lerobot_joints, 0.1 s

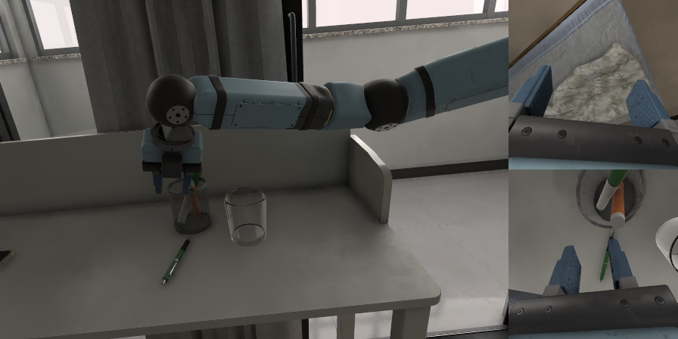R joints 45 62 -19 55 32 -96 -77, 549 -892 886, -10 -41 -91, -79 59 -18, 37. L joints 111 10 -90 79 -70 97 -110, 589 -26 1146, 0 0 -100, 0 100 0, 94. Torso joints 194. Camera 851 -394 1124, -67 -64 -37, -67 74 -8
{"right_j1.pos": 45.2, "right_j2.pos": 61.8, "right_j3.pos": -19.3, "right_j4.pos": 54.7, "right_j5.pos": 31.7, "right_j6.pos": -95.8, "right_j7.pos": -77.4, "right_grip.pos": 39, "left_j1.pos": 111.3, "left_j2.pos": 10.3, "left_j3.pos": -90.1, "left_j4.pos": 79.4, "left_j5.pos": -70.0, "left_j6.pos": 97.4, "left_j7.pos": -109.6, "left_grip.pos": 100, "t1.pos": 194.3}

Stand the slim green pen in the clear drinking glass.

{"right_j1.pos": 49.6, "right_j2.pos": 57.7, "right_j3.pos": -18.0, "right_j4.pos": 48.9, "right_j5.pos": 32.9, "right_j6.pos": -97.5, "right_j7.pos": -74.6, "right_grip.pos": 39, "left_j1.pos": 111.3, "left_j2.pos": 10.3, "left_j3.pos": -90.1, "left_j4.pos": 79.4, "left_j5.pos": -70.0, "left_j6.pos": 97.4, "left_j7.pos": -109.6, "left_grip.pos": 100, "t1.pos": 194.3}
